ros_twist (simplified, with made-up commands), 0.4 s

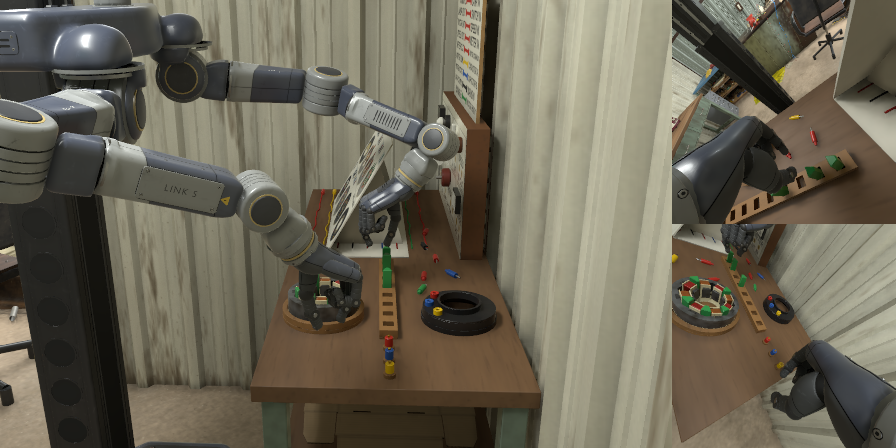R 416 -277 119, 0 0 -100, 82 58 0, 13, tips 15 27 124, 15 67 126, 6 43 74, -10 40 66, -21 39 60. L 487 121 93, -1 -1 -100, 100 6 -1, 10, tips 15 -29 125, 15 -65 126, 6 -43 74, -10 -41 66, -22 -39 59. Base. Camera 489 -1177 583, -6 94 -33, 100 6 -1

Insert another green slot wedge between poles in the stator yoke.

right_twist: {linear: {x: 0.000, y: 0.000, z: 0.000}, angular: {x: 0.00, y: 0.00, z: 0.00}}
right_gripper: {position: 0.013}
right_thumb: {thumb_x: 0.000, thumb_y: 0.000, thumb_z: 0.000}
right_index: {index_x: 0.000, index_y: 0.000, index_z: 0.000}
right_middle: {middle_x: 0.000, middle_y: 0.000, middle_z: 0.000}
right_ring: {ring_x: 0.000, ring_y: 0.000, ring_z: 0.000}
right_little: {little_x: 0.000, little_y: 0.000, little_z: 0.000}
left_twist: {linear: {x: 0.035, y: 0.032, z: -0.015}, angular: {x: 0.00, y: -0.01, z: -0.09}}
left_gripper: {position: 0.010}
left_thumb: {thumb_x: 0.000, thumb_y: 0.000, thumb_z: 0.000}
left_index: {index_x: 0.000, index_y: 0.000, index_z: 0.000}
left_middle: {middle_x: 0.000, middle_y: 0.000, middle_z: 0.000}
left_ring: {ring_x: 0.000, ring_y: 0.000, ring_z: 0.000}
left_little: {little_x: 0.000, little_y: 0.000, little_z: 0.000}
cmd_vel: {linear: {x: 0.000, y: 0.000}, angular: {z: 0.000}}
